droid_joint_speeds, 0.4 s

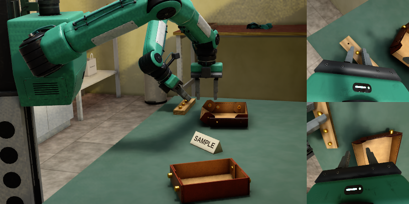R joints 114 10 -125 89 -62 64 164, 599 -9 75, -1 0 -100, 99 -17 -1, 51. L joints 111 20 -129 127 -128 81 136, 531 124 41, 64 23 -74, 34 -94 0, 25. Torso joints 570. Base. Camera 419 -1655 503, -1 97 -26, 100 0 -4

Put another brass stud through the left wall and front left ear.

[0.00, 0.00, 0.00, 0.00, 0.00, 0.00, 0.00, 0.54, -0.07, 0.03, 0.04, -0.01, -0.05, 0.05, -0.02, 0.77, -0.002, 0.000, 0.000, 0.000]
